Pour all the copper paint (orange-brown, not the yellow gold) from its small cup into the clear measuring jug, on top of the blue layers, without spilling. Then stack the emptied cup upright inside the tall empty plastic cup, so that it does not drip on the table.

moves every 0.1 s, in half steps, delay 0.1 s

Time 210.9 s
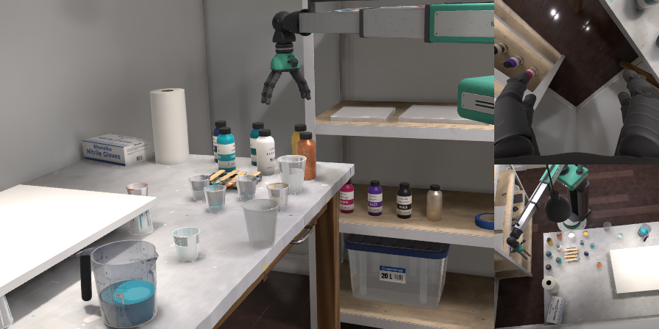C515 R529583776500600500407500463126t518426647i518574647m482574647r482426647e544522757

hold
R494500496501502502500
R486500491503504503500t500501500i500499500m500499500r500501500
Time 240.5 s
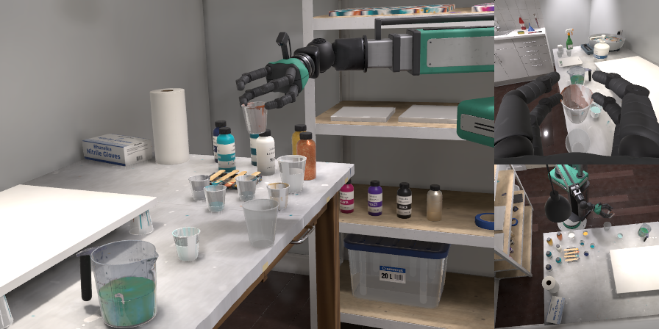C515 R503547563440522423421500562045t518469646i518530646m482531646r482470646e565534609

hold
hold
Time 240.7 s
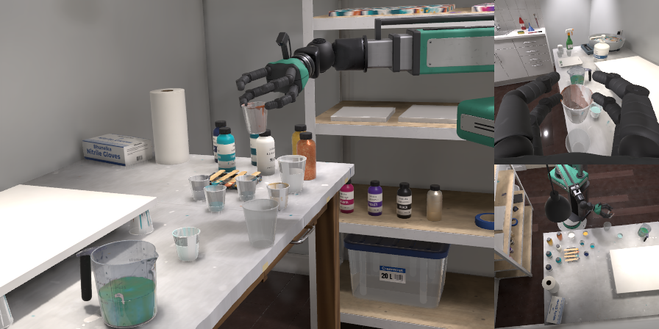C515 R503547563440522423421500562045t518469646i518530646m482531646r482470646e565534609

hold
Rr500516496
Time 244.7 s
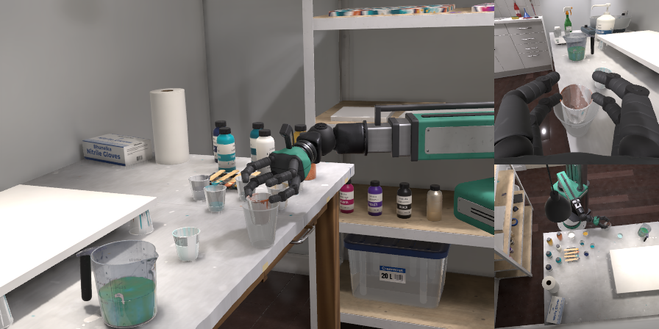C515 R503596563440522423421500562045t518469646i518530646m482531646r482469647e565582609

hold
hold
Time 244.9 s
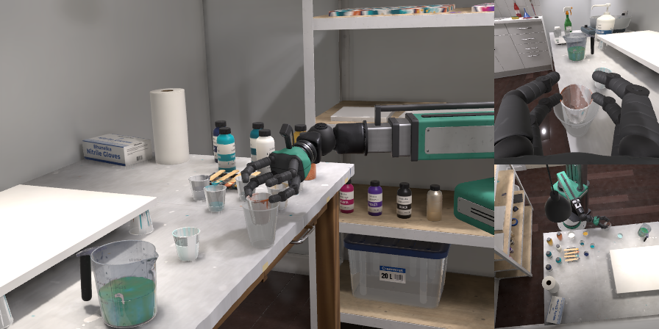C515 R503596563440522423421500562045t518469646i518530646m482531646r482469646e565582609

hold
hold
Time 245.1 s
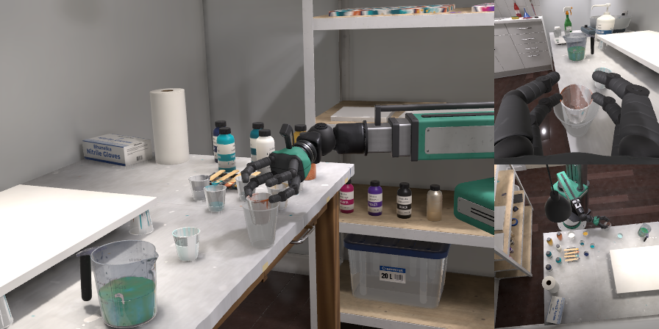C515 R503596563440522423421500562045t518469646i518530646m482531646r482469646e565582609

hold
R498500501t500499500i500502500m500484496r500515496
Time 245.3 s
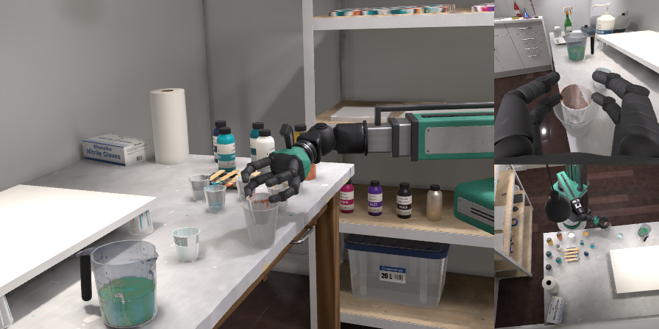C515 R503596563440522423421500562045t518469646i518530646m482531646r482469646e565582609

R496500501t500495500i500505500m500488497r500512497
R496500501t500491500i500509500m500494498r500506498
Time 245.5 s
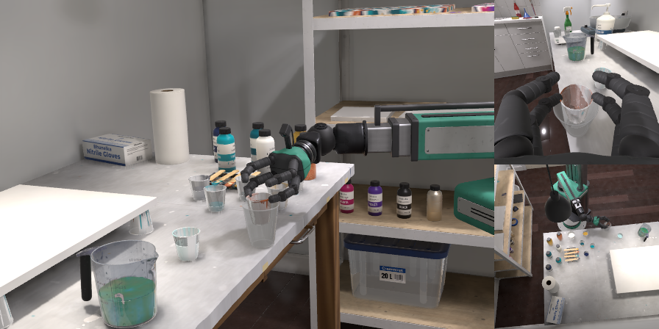C515 R503596563440522423421500562046t518469646i518531646m482531646r482469646e565582609

Rm500496498r500504498
Rm500497499r500503498
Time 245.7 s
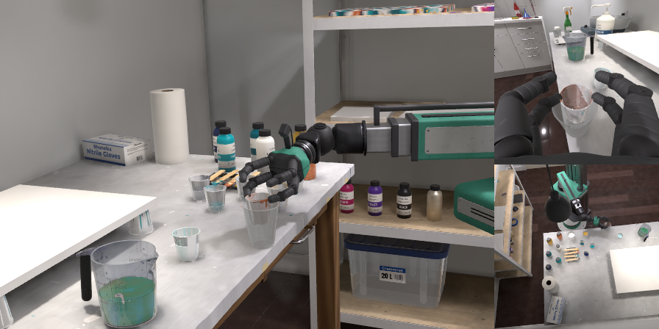C515 R502596564440522423421500562057t518463646i518536646m482531646r482469646e564582609

Rm500498499r500502499
Rm500499500r500501500
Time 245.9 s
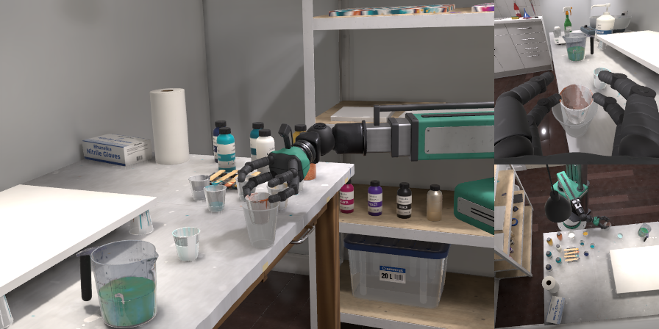C515 R502596564440522423421500562062t518461646i518539646m482532646r482467645e564582609

Rm500501500r500500501
Rm500502500r500499500
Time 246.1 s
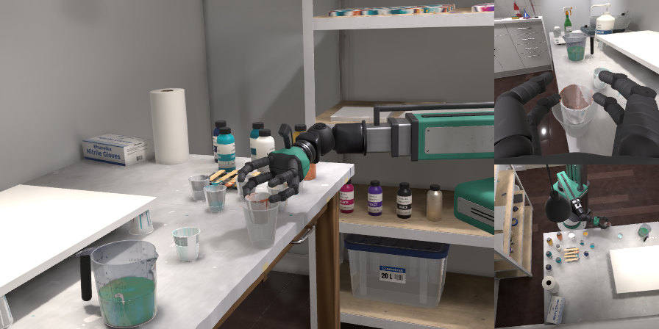C515 R502596564440522423421500562062t518461646i518539646m482533646r482467646e564582609

Rt500498500i500503500m500505500r500496500
R504494505499500503500t500497500m500507500r500494500
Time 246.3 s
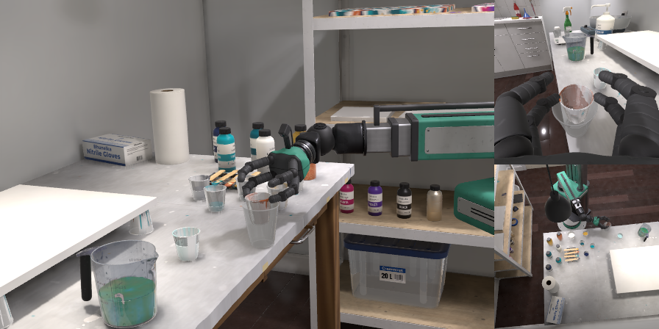C515 R502596564440522423421500562063t518460646i518539646m482535646r482466646e564582609

R509486512495500504500m500507501r500493501
R521478526491500505500t500495501i500505501m500509501r500491501
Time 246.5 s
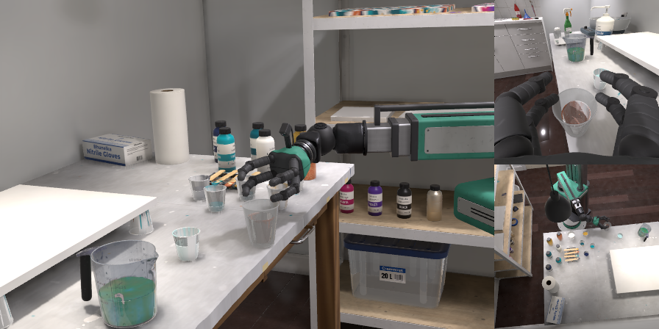C515 R503594565440519423421500562067t518458646i518541646m482539646r482461646e565582610

R530472540490500508500t500497500i500503500m500505500r500494500
R542472553490500508500t500495500i500506500m500507500r500493500
